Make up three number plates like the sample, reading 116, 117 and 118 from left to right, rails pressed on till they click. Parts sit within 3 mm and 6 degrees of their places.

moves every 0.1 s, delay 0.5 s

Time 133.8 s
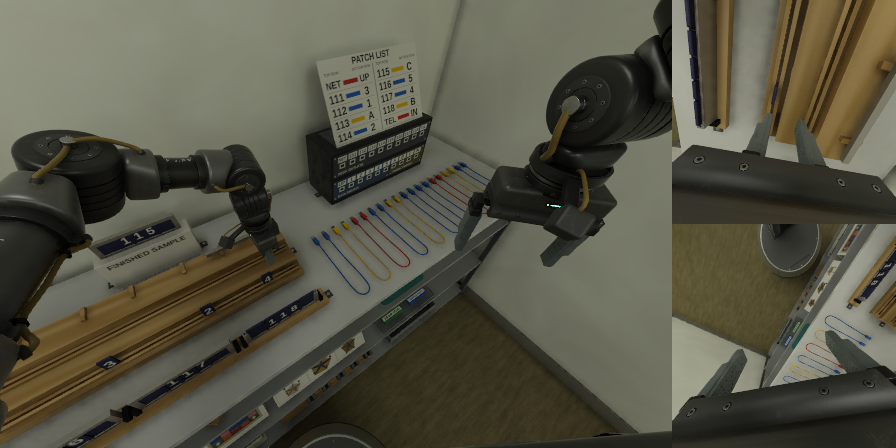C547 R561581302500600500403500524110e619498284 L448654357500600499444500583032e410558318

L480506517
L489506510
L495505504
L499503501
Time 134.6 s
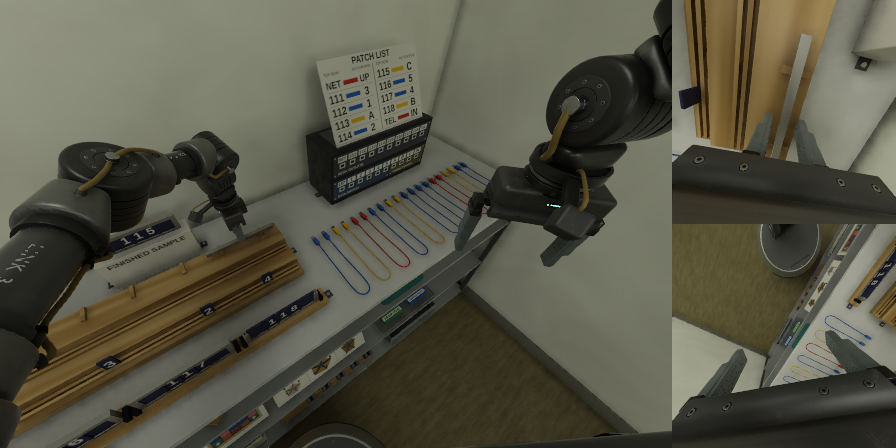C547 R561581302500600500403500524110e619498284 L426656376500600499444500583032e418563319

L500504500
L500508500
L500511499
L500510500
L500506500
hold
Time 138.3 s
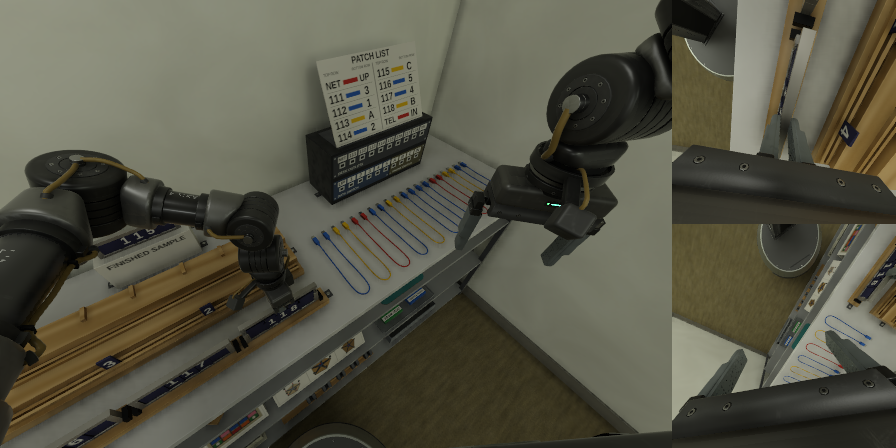C547 R561581302500600500403500524110e619498284 L465660319499600500444500583012e411564317

hold
L500502500
L500504500
L500506500
L500506500
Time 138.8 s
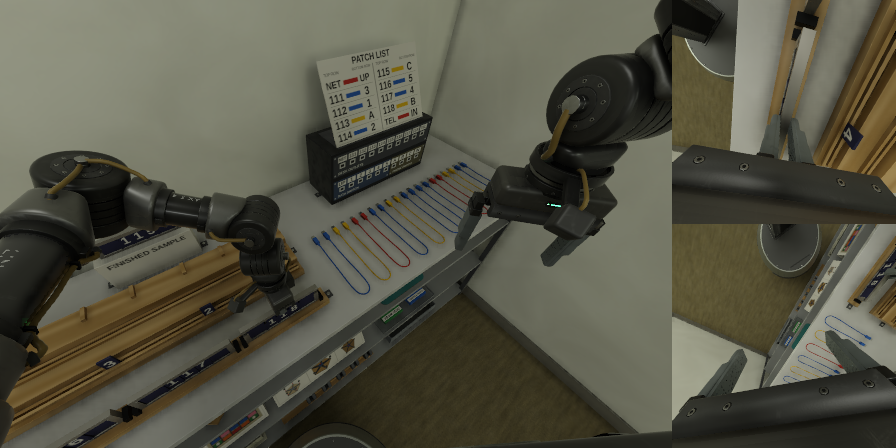C547 R561581302500600500403500524110e619498284 L465660319500600500444500583012e411565317

L500506500
L500506500
L500505500
hold
hold
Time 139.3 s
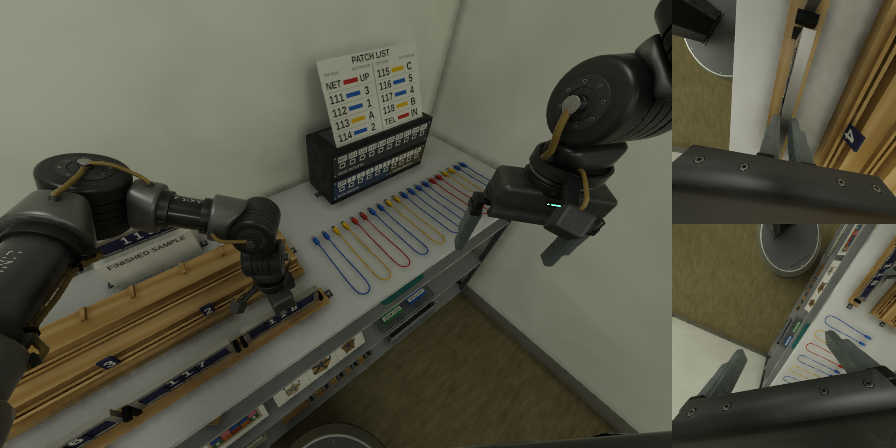C547 R561581302500600500403500524110e619498284 L465662319500600500444500583012e411566317

hold
L500502500
L500500500
L500499500
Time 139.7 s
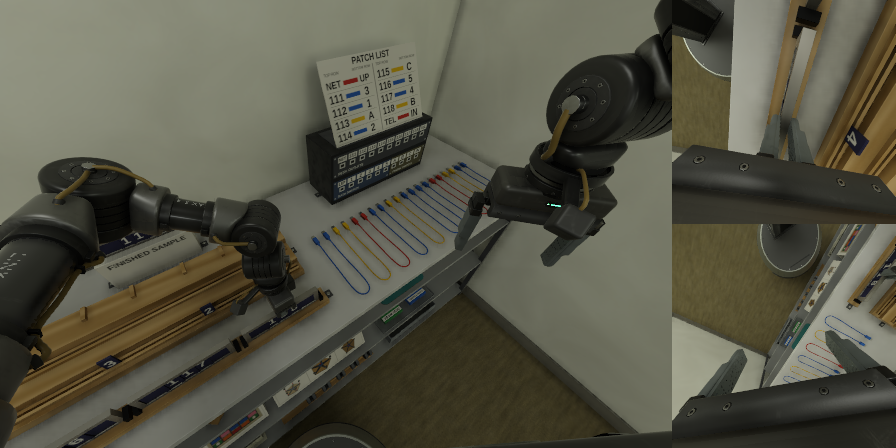C547 R561581302500600500403500524110e619499284 L465664320500600500444500583012e411567318

hold
hold
L500500500
L500502500500500500520
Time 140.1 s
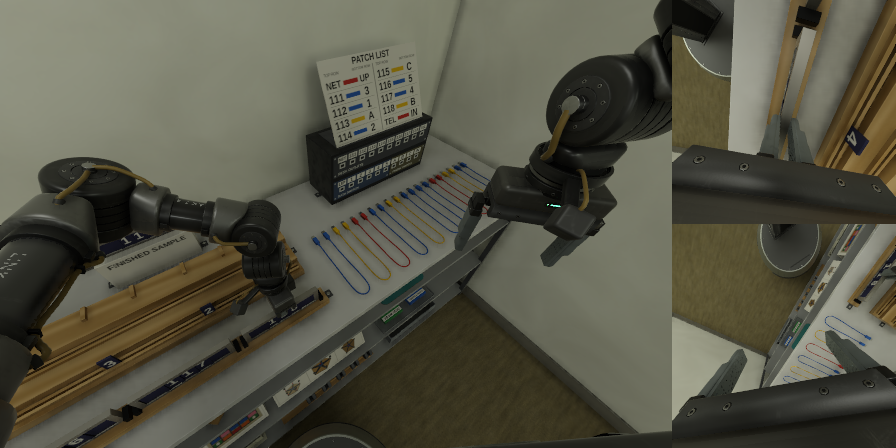C547 R561581302500600500403500524110e619498284 L465663320500600500444500583012e411567317

hold
hold
hold
L500499500
L500493500
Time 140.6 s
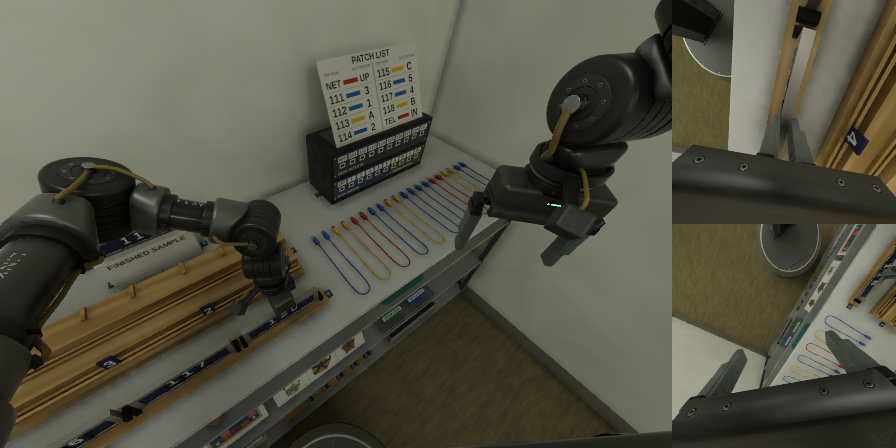C547 R561581302500600500403500524110e619498284 L465664319500600500444500583016e411567317

L500486500
L500475500
L499466500e499469502
L497460504e497456501
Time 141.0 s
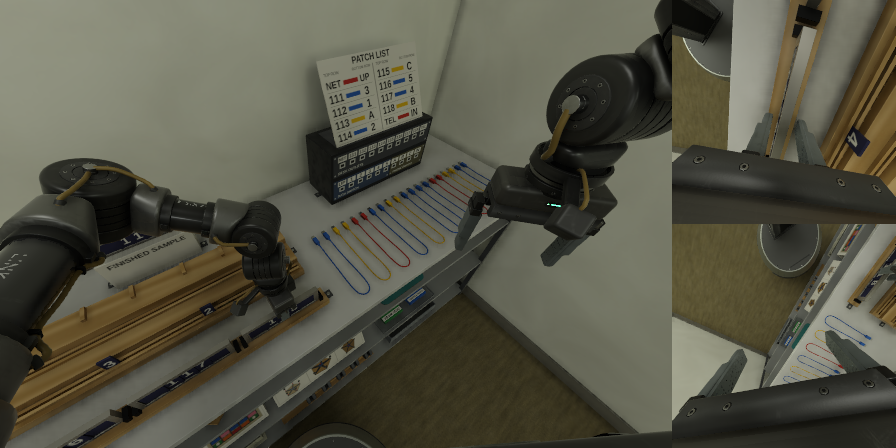C547 R561581302500600500403500524110e619498284 L465664319500600500444500583032e411567317

L495460507e496458498
L492463511
L491469512
L492478511e493480496
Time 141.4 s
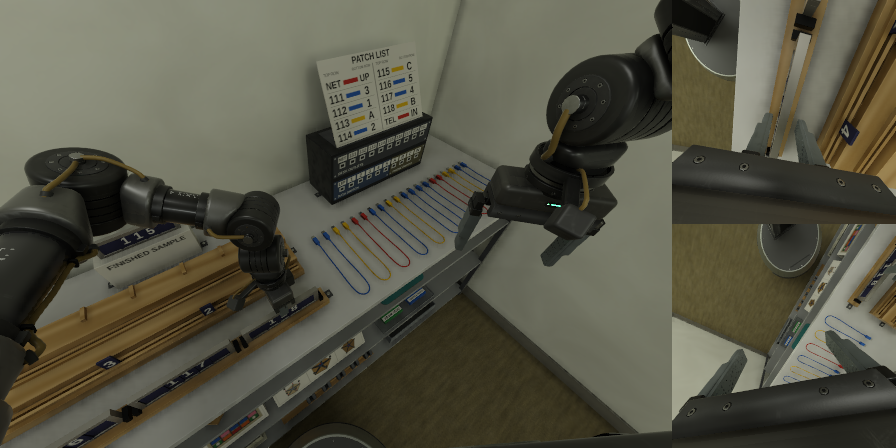C547 R561581302500600500403500524110e620498284 L465654320500600500444500583032e410559318

L495487507e496483497
L498494503500500500500
hold
hold
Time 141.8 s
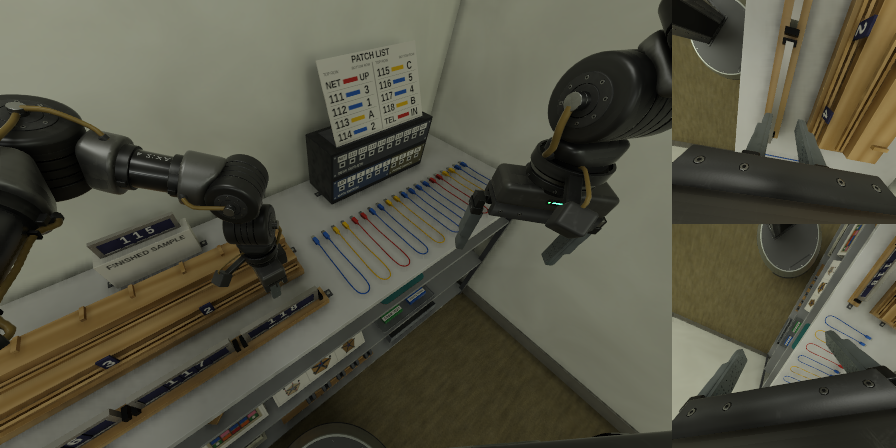C547 R561581302500600500403500524110e619498284 L462638324500600500444500583032e407544316

hold
hold
hold
hold
